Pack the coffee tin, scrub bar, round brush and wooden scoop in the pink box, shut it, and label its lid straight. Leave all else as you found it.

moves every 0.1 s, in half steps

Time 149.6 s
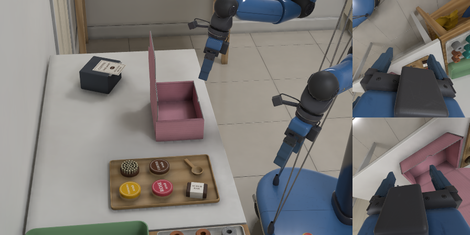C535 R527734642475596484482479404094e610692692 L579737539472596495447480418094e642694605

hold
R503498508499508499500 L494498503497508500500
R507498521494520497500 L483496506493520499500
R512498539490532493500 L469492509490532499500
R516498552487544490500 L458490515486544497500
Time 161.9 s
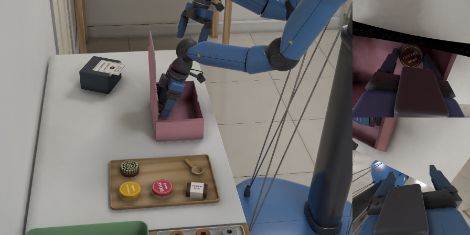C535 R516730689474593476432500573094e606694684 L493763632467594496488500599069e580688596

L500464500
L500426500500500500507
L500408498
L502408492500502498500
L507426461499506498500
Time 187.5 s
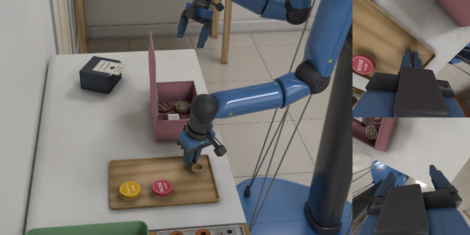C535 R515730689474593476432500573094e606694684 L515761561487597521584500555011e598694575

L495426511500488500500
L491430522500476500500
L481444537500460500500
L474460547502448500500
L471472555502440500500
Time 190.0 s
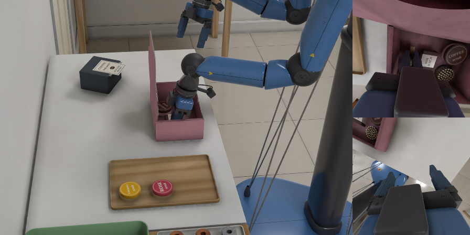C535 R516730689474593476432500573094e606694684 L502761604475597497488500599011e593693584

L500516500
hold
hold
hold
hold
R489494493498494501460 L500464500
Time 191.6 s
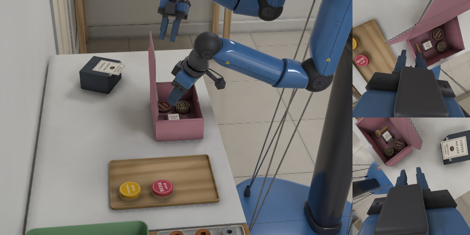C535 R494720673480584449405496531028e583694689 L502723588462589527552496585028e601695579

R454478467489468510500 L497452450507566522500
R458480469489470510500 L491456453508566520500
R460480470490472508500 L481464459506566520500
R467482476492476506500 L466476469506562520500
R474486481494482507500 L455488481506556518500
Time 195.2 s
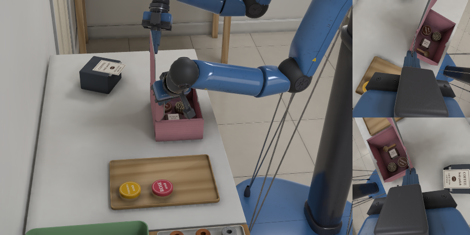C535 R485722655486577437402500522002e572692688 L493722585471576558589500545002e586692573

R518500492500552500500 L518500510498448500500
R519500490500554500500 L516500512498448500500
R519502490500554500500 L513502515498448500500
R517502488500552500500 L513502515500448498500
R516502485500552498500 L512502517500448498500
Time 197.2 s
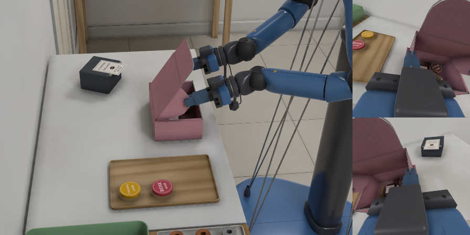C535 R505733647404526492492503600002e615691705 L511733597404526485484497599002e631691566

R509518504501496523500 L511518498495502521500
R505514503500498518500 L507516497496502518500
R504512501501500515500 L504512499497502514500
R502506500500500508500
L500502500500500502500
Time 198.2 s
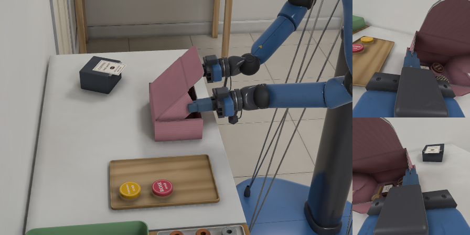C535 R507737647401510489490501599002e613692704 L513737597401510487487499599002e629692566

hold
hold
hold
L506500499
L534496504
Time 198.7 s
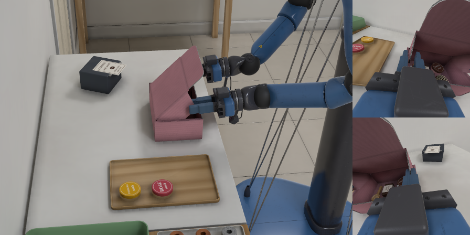C535 R507737647401511489489501599002e613692704 L515736597401510487487499599020e630692566

L559490510498502500540
L563474511489510495540
L551458512478518489540
L532448512469526484535
L520442511465532483500
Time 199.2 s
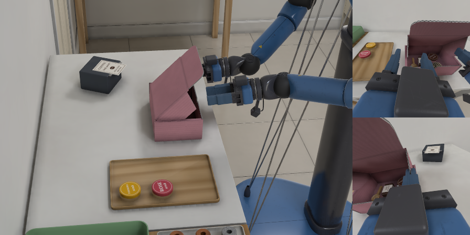C535 R507737647401511490490501599002e613692704 L528727600402519500503518598062e639686552

L514444511466530486500
L508454510472524489500
L506462508476520490500
L504466507478520491500
L505468505480518491500
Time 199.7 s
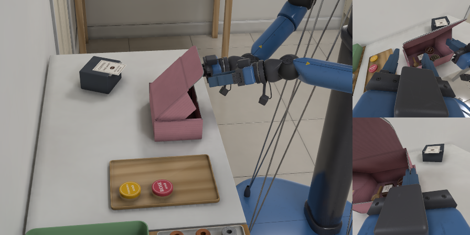C535 R507737647401511489490501599002e613692704 L530715603406531515527539588062e652680553

L500468508480518491500
L495472513478518491500
L492476517478520491500
L492476517478520491500
L487474520476522488500
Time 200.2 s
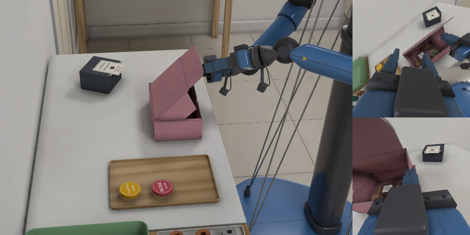C535 R507737647401511489490501599002e613692704 L529707606413543523545552572062e653681559

L467472535465530483500
L447470551456540479500
L437470559452544476500
L435472559452542476500
L443480548458536480500
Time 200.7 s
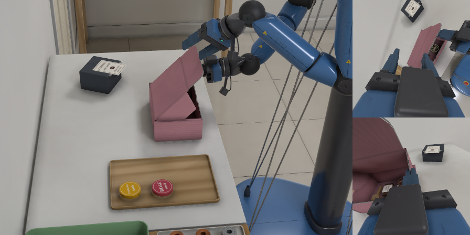C535 R507737647401511489489501599002e613692704 L513699620433569528575561526062e622694574

L457494535467528484500
L473520520480518491500
L486538507
L496528499498502500500
L500510498
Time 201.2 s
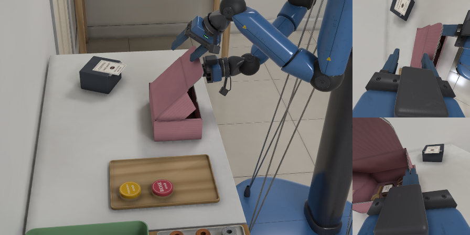C535 R507737647401510490490501599002e613692704 L508704624441576526580559509062e608695580

hold
hold
L510514502502498490500
L520530503503498478500
L520540501503500470500
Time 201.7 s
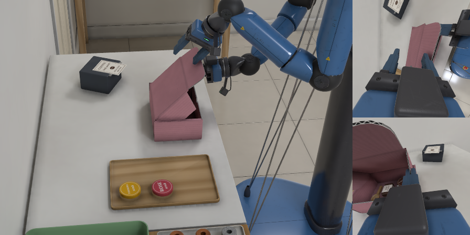C535 R507737647401510489489501599002e613692704 L511709625449582527586550510061e607695580

L514546501504500464500
L510550500503500460500
L506550499504500458500
L504548499504500458500
L502542499505500460500
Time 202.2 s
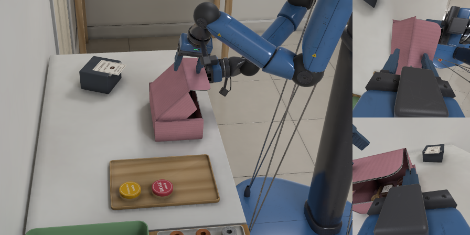C535 R507737647401509489489501599002e613692704 L512720625482593531598515512061e595694584

L499536498504500466500
L497528497503500472500
L499516498500500484497
L500508498499500494500
hold
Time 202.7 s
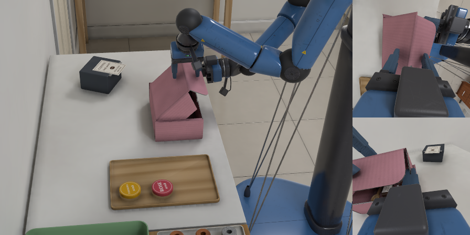C535 R507737647401510489489501599002e613692704 L511724625499594533599497512062e586692586

hold
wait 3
R500498500500500500518
hold
hold
hold
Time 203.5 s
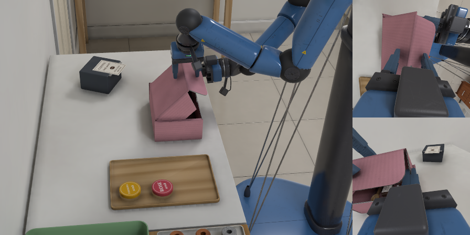C535 R507736647401510489489501599010e613692704 L512724625499594533599497512059e586692586

hold
hold
R518500504
R549496510500500498500
R553496521501500486480
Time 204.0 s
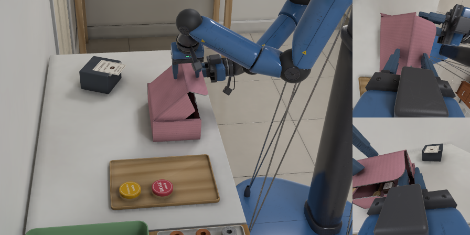C535 R512736648401511489489501599020e614690709 L512725625499594533599497512059e586692586

R529500534503502468500
R505502532505500460500
R491502522506494465500
R486502517507492471500
R484500515506492473500
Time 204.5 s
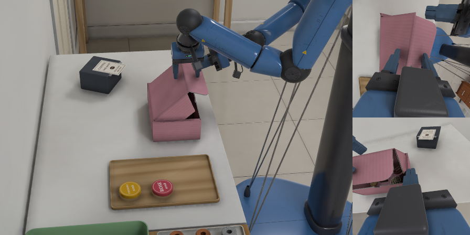C535 R514736656409541488487499599000e626687711 L512725625499595533599497512059e586692586

R484500515506492473500
R483502512508490473500
R477502503509482480500
R470500495510476484500
R467500492510474486500
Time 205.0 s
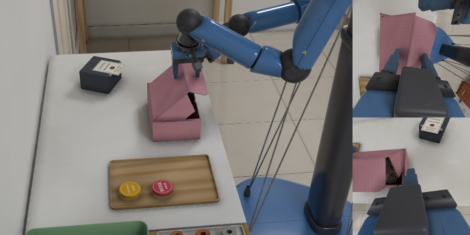C535 R508736658422560481473496596000e627689699 L512725625499595533599497512059e586692586

R465500490509472488500
R467500492511472488500
R455500489514460483500
R434500482520444478500
R420500475522432476500
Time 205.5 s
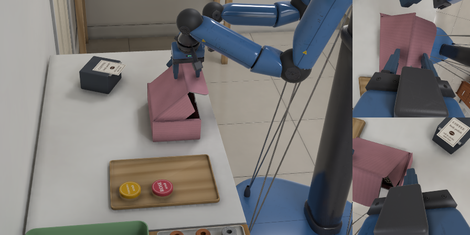C535 R496736655442573465440491580000e608694689 L512724625499595533599497512059e586692586

R418502466522424476500
R425506451520422476500
R440510434513426478500
R456514416506432483500 L498502500
R473518399501440488500
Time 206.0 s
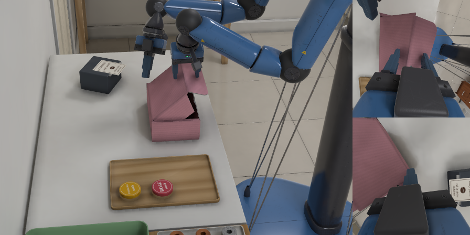C535 R477739639489587451402499521000e563688681 L512725625499595533599497512059e586692586

R486522396498448489500
R492520414498460491500
R493514443497474495500
R498508475499488498500
R501502494
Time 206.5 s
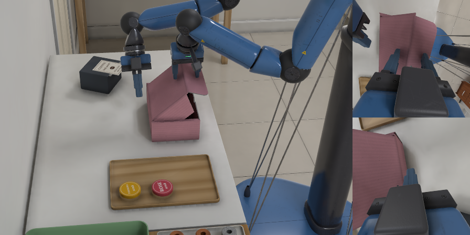C535 R475743620511586450401506488000e543676671 L512725625499594533599497512059e586692586

hold
hold
hold
hold
R509518490
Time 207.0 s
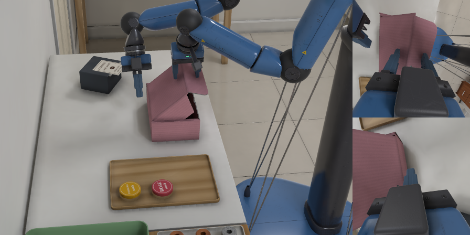C535 R475743620511586450401506488000e543676671 L512725625499595533599497512059e586692586

R519534480 L498502500499500504495
R525532483 L496506499499500512500
R523520491 L492510498497500522488
R515510497 L492514498497502530500
L490514500496502536500
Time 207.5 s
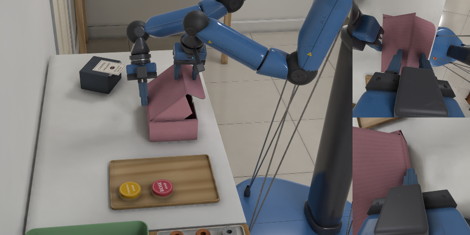C535 R479749616510586450401505489000e546678670 L511726624486594531599511511047e592693584

R508506500 L492516500495500540500
R508506500500500498500 L494516499497500540496
L496516499497500540500
L498516500495500538500
L500514500496500534500
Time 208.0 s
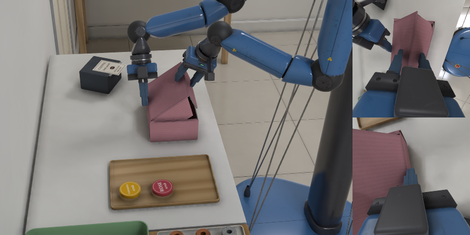C535 R479749616510586450401505489000e547679670 L510730624455585528589544510044e610695579

L498510500498500526500
L498506500498500516500
L498504500498500510500
L500512500499500514500
L504522501497500522500
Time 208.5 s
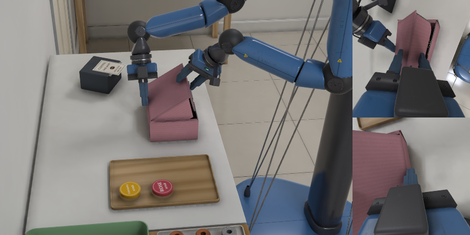C535 R479749616510586450401505489000e547679670 L511733624442577526581557509044e617695576

L508528500496500526500
L510528500499500522508
L510524500500500510500
L508518502501500496500
L508514502503500478500
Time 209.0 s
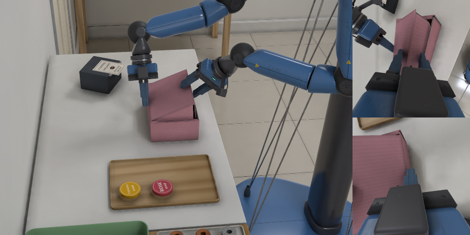C535 R480749616510586450401505489000e547679670 L513738624433569525573568508044e623694572

L508512502505500462511
L512514503505500454500
L516516504505500454500
L516524502504500458500
L512528501504500466500
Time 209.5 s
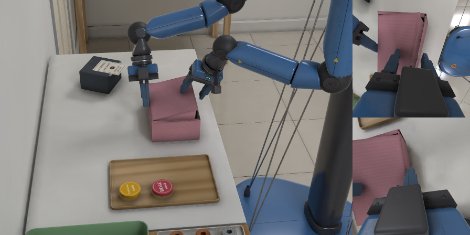C535 R480750616511586450401506489000e547679670 L517743625464589528593534511058e612695578

L508528500504500474500
L504524501502500482500
L502514500
hold
hold
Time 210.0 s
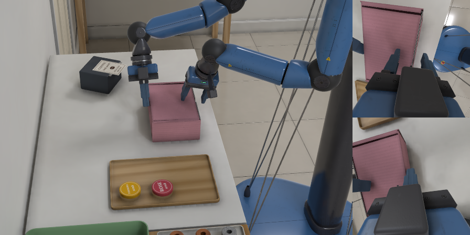C535 R480750616511586450401506489000e547679670 L518748625476592530597521511058e607695580

R488482509504506509500 L500474500
R475466521512512519500 L497446493500500498460
R467454533518518529500 L484440474498500501460
R460448546522524536540 L469452447493500503460
R460460565527528541540 L454468425491498504500
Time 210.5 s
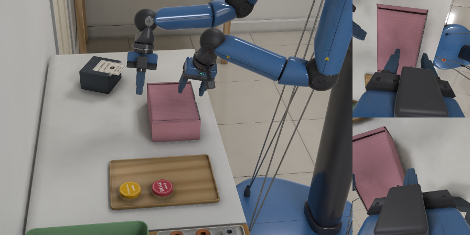C535 R473740624486591461401486502000e556684673 L514737619476593528597522511052e604695581

R465480578528530546540 L445480413491496504460
R471498588530530548540 L444486409489498504462
R475506595530530548540 L444486409488498505500
R479506598530530548528 L453488421491498504500
R481506596530530546500 L465492440493498503500
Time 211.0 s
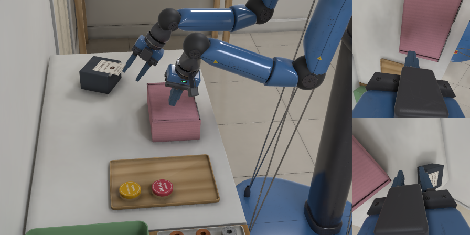C535 R465738648441581496420443518049e575692678 L500732595472594520596527511000e594694580

R483504588529528544500 L479494466495498503500
R486504577525524541500
R490504559519520531500
R494502542513514522500
R497502522
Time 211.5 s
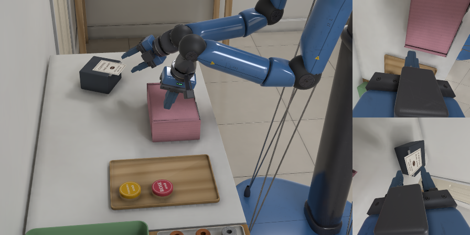C535 R462738667421556525447417518049e582694681 L497731591470594517595528511000e592693580

R501502506503502503500
hold
hold
R486510507
R471520512 L500500500
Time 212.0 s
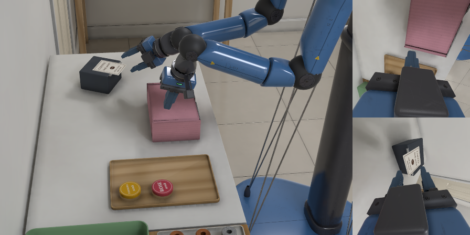C535 R461740668420555526448416517049e581693681 L497731591470594517595528511000e592693580

R467520511
R473520510
R475518509
R476516507
R485508505
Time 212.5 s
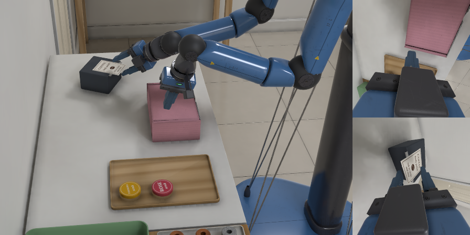C535 R452745671420554526448416517049e573692679 L497732591470594517595528511000e592693580

hold
R502500500
R502500500500500500460
R502500500500500500460
R500500500500500500460
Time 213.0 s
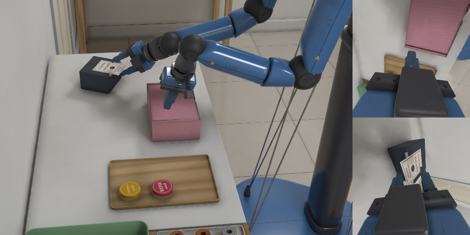C535 R452745671420554526448416517047e572691679 L497732591470594517595528511000e592693580

R500500500500500500460
hold
hold
hold
hold
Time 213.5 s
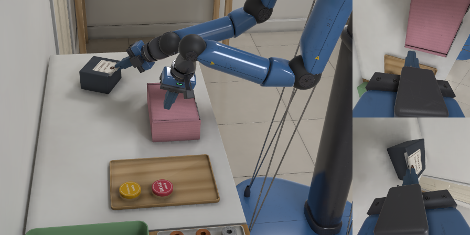C535 R452745671420554526448416517000e572691679 L497732591470594517595528511000e592693580

hold
hold
R500488500
R498472500
R496462501
